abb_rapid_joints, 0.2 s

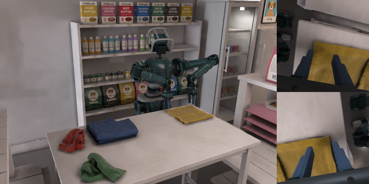R joints 108 30 -116 130 -96 68 9, 334 -88 946, 12 1 -99, -99 0 -12, 38. L joints 116 42 -126 134 -98 64 0, 340 156 946, 14 0 -99, 99 0 14, 38. Torso joints 415. Base. Camera 1912 -1158 1723, -84 43 -33, 45 89 1
T_ROB_R: MoveAbsJ [108.0,29.8,-115.9,129.8,-95.8,68.0,8.9], vmax, fine, tool0;
T_ROB_R: g_MoveTo 37.7;
T_ROB_L: MoveAbsJ [115.6,41.7,-126.3,134.4,-97.9,63.6,0.5], vmax, fine, tool0;
T_ROB_L: g_MoveTo 37.8;
Set_torso [414.7];
Set_base [0.0,0.0,0.0];

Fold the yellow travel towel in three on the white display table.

T_ROB_R: MoveAbsJ [106.4,29.3,-117.0,129.3,-98.1,67.3,9.7], vmax, fine, tool0;
T_ROB_R: g_MoveTo 35.7;
T_ROB_L: MoveAbsJ [113.9,41.5,-127.4,134.7,-100.8,62.9,1.9], vmax, fine, tool0;
T_ROB_L: g_MoveTo 33.8;
Set_base [0.0,-0.1,0.0];
